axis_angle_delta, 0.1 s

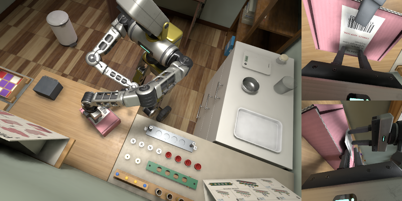R 465 22 88, 96 -19 -21, 20 -4 98, 13. L 557 24 81, 18 0 -98, -1 100 0, 40. Base. Camera 598 449 1057, -34 -25 -91, -69 72 6

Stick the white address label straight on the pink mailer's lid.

right position: -0.2 0.0 0.0; rotation: 0.31 0.95 -0.01 0.1
left position: 0.0 0.0 -0.5; rotation: 0.34 0.84 -0.42 0.1
base: 0.0 0.0 0.0
